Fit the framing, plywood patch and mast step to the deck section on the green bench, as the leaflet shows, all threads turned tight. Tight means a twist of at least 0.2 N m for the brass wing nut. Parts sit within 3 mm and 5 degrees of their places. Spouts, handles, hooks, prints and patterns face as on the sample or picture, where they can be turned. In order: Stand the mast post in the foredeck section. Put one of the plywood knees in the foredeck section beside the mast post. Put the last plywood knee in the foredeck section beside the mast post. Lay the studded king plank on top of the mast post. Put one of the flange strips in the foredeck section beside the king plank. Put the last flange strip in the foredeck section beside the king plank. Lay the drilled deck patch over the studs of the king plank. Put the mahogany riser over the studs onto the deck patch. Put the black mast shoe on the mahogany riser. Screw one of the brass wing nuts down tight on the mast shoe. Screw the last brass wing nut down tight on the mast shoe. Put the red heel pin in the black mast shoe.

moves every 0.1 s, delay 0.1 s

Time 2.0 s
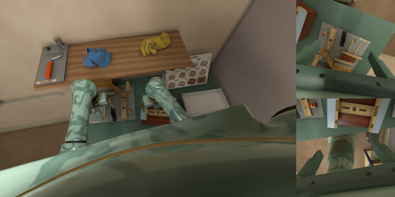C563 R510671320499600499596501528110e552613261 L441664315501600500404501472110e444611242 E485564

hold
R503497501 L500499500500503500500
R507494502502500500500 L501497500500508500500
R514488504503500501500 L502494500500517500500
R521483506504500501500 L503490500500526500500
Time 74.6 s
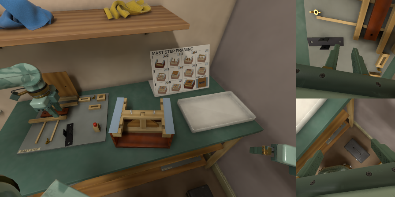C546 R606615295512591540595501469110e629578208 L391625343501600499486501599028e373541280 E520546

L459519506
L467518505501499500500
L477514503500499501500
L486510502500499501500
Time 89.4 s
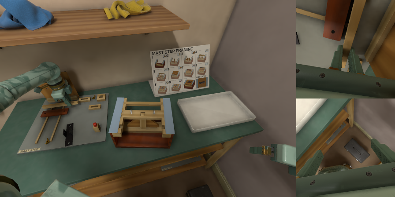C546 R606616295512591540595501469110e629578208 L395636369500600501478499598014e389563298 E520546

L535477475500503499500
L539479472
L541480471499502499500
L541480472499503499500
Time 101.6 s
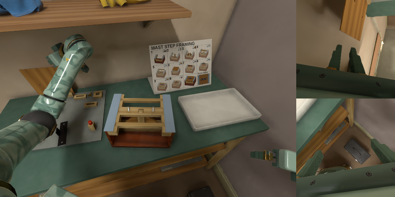C546 R605615291512591540595501469110e633568206 L390577383413543525471497404019e419585307 E520546

L469502503500476501500e511473523
L472504502500477500500
L478506501500480500500
L484507501501484500500
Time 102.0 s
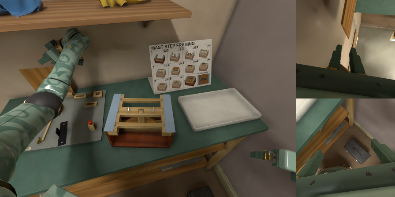C546 R605615291512591540595501469110e633568206 L377579384410542491508496400019e424573317 E520546

L490507500501488500500
L494505499500492500500
hold
L499500500
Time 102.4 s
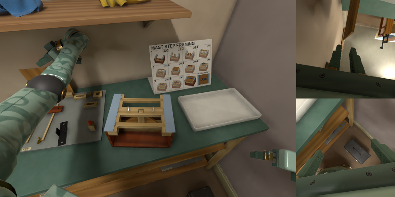C546 R605615291512591540595501469110e633568206 L375581384411542482518497402019e428565321 E520546

hold
hold
hold
L499503500
L499506500500499500500
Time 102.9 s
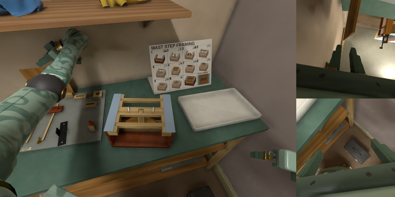C546 R605615291512591540595501469110e633568206 L375581384411542482518497402019e427565321 E520546

L500510500500499499500
L500513500
L500515500
L500514500
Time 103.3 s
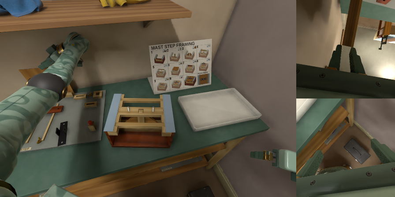C546 R605615291512591540595501469110e633568206 L375588384412543481519496402019e429564322 E520546

L500510500
L500507500
hold
hold
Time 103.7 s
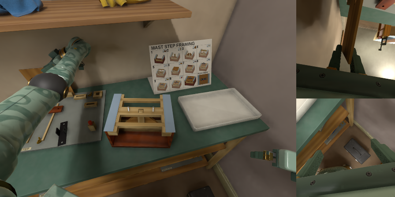C546 R605615291512591540595501469110e633568206 L375590384412543481519497402019e429564322 E520546

L500499499500500500481
hold
hold
hold
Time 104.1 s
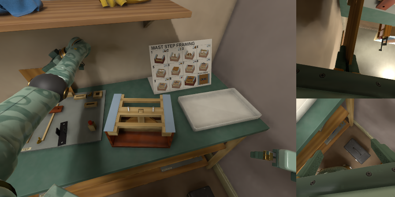C546 R605615291512591540595501469110e633568206 L375590384411543482518497402003e429565322 E520546

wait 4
L500500498
hold
L500500497
hold
L499500498
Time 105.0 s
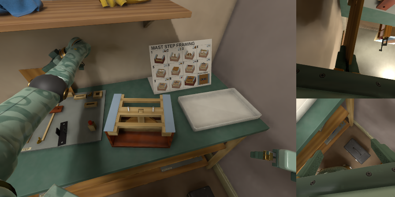C546 R605615291512591540595501469110e633568206 L375590384411543483518498402003e429566321 E520546

hold
L500498498
L500495498
L500490498
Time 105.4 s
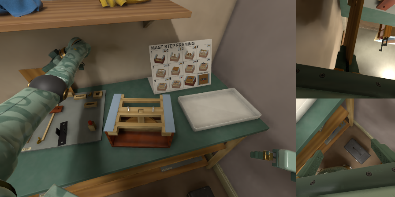C546 R605615291512591540595501469110e633568206 L375590384411543482518497402003e429566321 E520546

L500485498
L501481497500502503500
L504478495500506506500
L509476490500511511500
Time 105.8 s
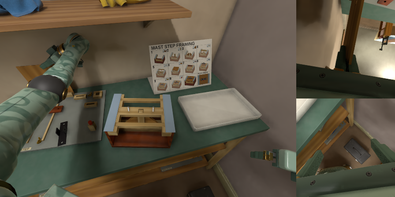C546 R605615291512591540595501469110e633568206 L375584383410541484517499401003e426570319 E520546

L515474485499517516500e475542469
L523474479499521520500e467540462
L530476475499523523500e462532458
L536481472499524524500e461523458
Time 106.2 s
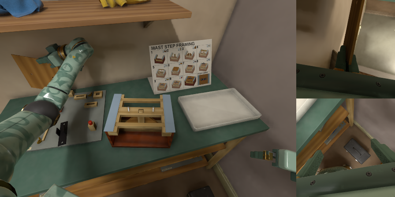C546 R605616291512591540595501469110e633568206 L384573377402518510489498401003e414587303 E520546

L539484470499524524500e460511460
L541486469500524524500e459500464
L543489469500525523500e460489470
L544492469501526523500e461480475
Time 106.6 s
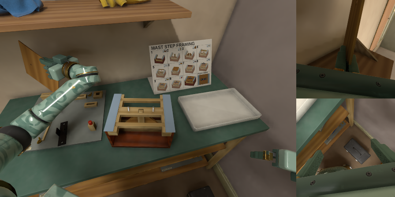C546 R605616291512591540595501469110e633568206 L403566362415482550453485413003e396588287 E520546

L545495469502526523500e464473481
L547498469503527524500e470469488
L548500469503527524500e476468494
L548502467504527523500e482471498
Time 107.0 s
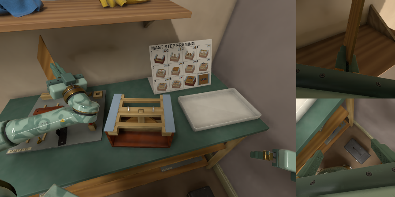C546 R605616291512591540595501469110e633568206 L421565351446459573433469433003e384576281 E520546

L548503466506526523500e488477500
L548505465507525523500e492483500
L548507464507525522500e495487500
L547508462507524522500e496490500
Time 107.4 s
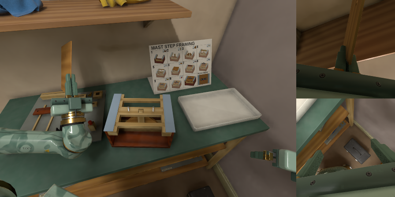C546 R605615291512591540595501469110e633568206 L444567334498441581425447460003e380568281 E520546

L547510462508523522500e497492501
L547513463507522523500
L548517465506522524500
L548523470504521526500
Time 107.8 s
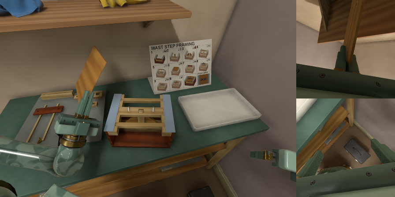C546 R605616291512591540595501469110e633568206 L462571321537440571433430475003e379566281 E520546

L547529477502519529500
L544535484499518532500
L539538490497516533500
L531536494496514532500
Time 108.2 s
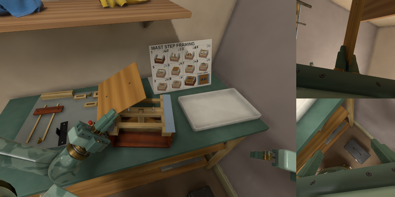C546 R605616291512591540595501469110e633568206 L481583313575464555463408490003e379563283 E520546

L523531497496512528500
L514522499497508521500
L507513500498505513500
L502506500499503507500
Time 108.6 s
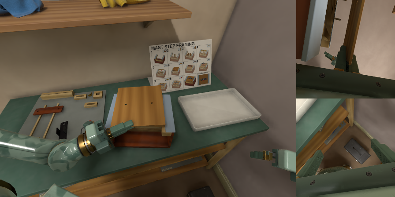C546 R605616291512591540595501469110e633568206 L491594312590498543498400500003e378559284 E520546

L500502500
hold
hold
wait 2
L500501501
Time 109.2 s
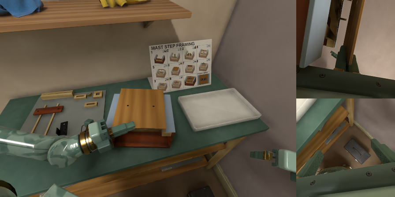C546 R605616291512591540595501469110e633568206 L491595312591500542500400500003e378559284 E520546

hold
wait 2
L500499500
L500499502499499499500
L500501502499499498500
